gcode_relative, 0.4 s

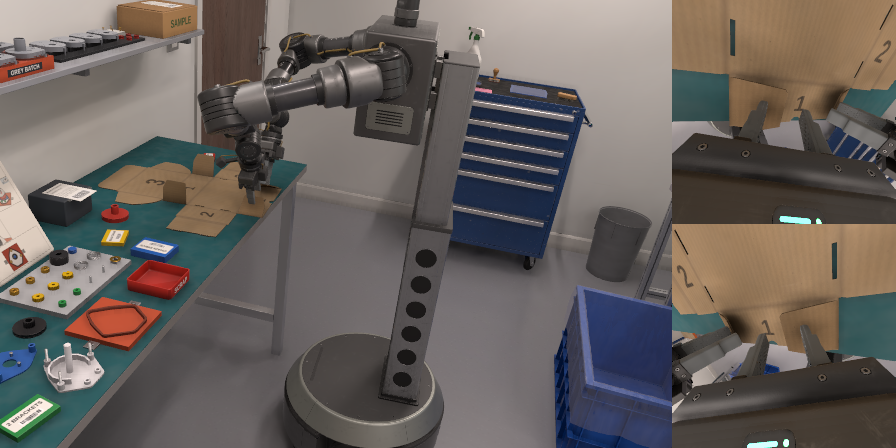R 418 -36 46, 0 42 -91, 0 -91 -42, 45. L 418 75 47, 0 -42 -91, 0 -91 42, 45. Base. Camera -39 1702 791, 11 -89 -44, -98 -17 11

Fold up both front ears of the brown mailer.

T1 G91 G1 X2.0 Y-35.8 Z47.6 A-14.5 B-0.5 C0.1 S45.0
T2 G91 G1 X1.3 Y36.2 Z47.9 A14.2 B0.0 C0.0 S45.3
